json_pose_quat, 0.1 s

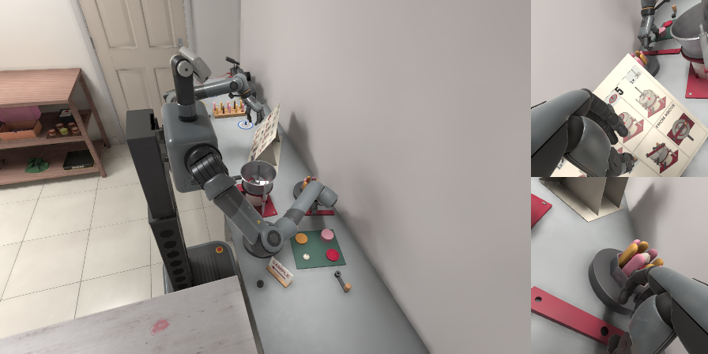R 567 -172 53, 1 3 -100, 41 91 3, 25, tips 17 18 108, 27 75 109, 6 44 75, -13 41 67. L 418 340 246, 0 0 -100, -72 70 0, 22, tips 17 -28 123, 25 -66 125, 6 -66 124, -14 -66 121. Base. Camera -8 -861 1023, 30 67 -68, 94 -34 8
{"right": {"position": [0.567, -0.172, 0.053], "rotation": [0.001, 0.210, 0.978, 0.014], "gripper": 0.025, "thumb": [0.017, 0.018, 0.108], "index": [0.027, 0.075, 0.109], "middle": [0.006, 0.044, 0.075], "ring": [-0.013, 0.041, 0.067]}, "left": {"position": [0.418, 0.340, 0.246], "rotation": [0.002, 0.388, -0.922, 0.002], "gripper": 0.022, "thumb": [0.017, -0.028, 0.123], "index": [0.025, -0.066, 0.125], "middle": [0.006, -0.066, 0.124], "ring": [-0.014, -0.066, 0.121]}, "base": [0.000, 0.000, 0.000]}

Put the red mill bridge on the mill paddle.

{"right": {"position": [0.574, -0.176, 0.032], "rotation": [0.004, 0.227, 0.974, 0.010]}, "left": {"index": [0.026, -0.066, 0.125]}}
